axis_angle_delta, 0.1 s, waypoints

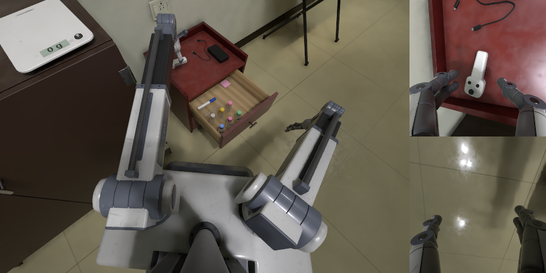R 445 -468 69, 0 1 -100, 55 84 1, 126, tips 0 -75 146, 12 74 147, -12 74 147. L 777 223 259, 42 6 -91, -71 -60 -37, 68, tips 0 43 146, 12 -42 147, -12 -42 147. Camera 21 5 903, 41 4 -91, 9 -100 0

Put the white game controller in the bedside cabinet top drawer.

right position: 0.0 0.0 -0.4
left position: 0.0 0.0 -0.1; gripper: 6.8; thumb: 0.0 0.0 0.0; index: 0.0 0.0 0.0; middle: 0.0 0.0 0.0
